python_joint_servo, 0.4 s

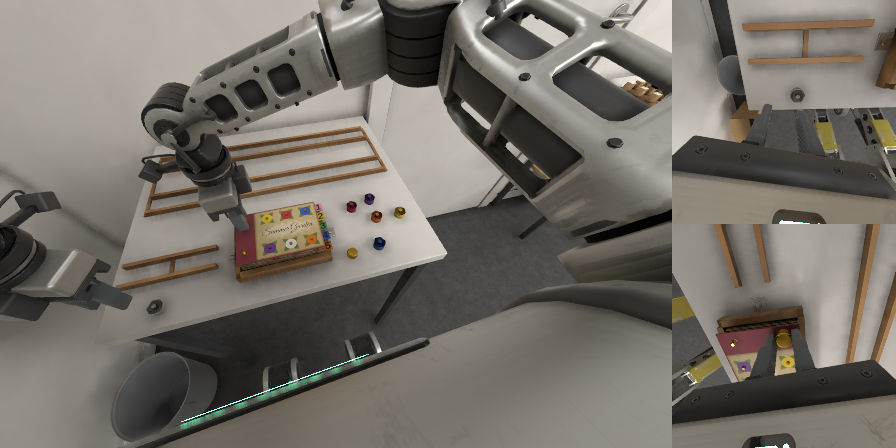R joints 101 -5 -112 79 -74 71 165, 416 82 847, 0 -1 -100, 100 5 0, 22. L joints 89 78 -94 135 86 -86 40, 304 280 864, 0 0 -100, -29 -96 0, 34. Torso joints 343. Base. Head -17 55. Camera 109 -21 1205, 55 -17 -82, -29 -96 0
right.servo_j([1.762, -0.079, -1.949, 1.372, -1.294, 1.240, 2.886])
right.gripper.move(0.022)
left.servo_j([1.545, 1.362, -1.645, 2.355, 1.497, -1.508, 0.704])
left.gripper.move(0.034)
torso.move(0.343)
base.move(0.000, 0.000, 0.000)
head.move(-0.297, 0.960)

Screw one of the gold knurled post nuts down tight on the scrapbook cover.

right.servo_j([1.764, -0.078, -1.949, 1.374, -1.295, 1.239, 2.891])
right.gripper.move(0.037)
